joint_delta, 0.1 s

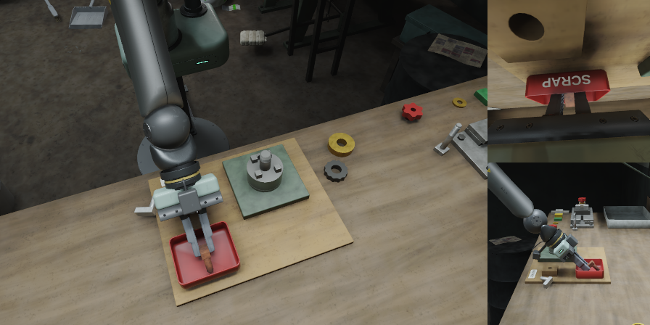R joints 6 40 3 98 -26 -4 22, 739 -39 30, 72 0 -70, 0 100 0, 15. Torso joints 450. Camera 995 -40 622, -56 18 -81, 33 94 -2

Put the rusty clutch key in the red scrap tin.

R498500498501501498500485
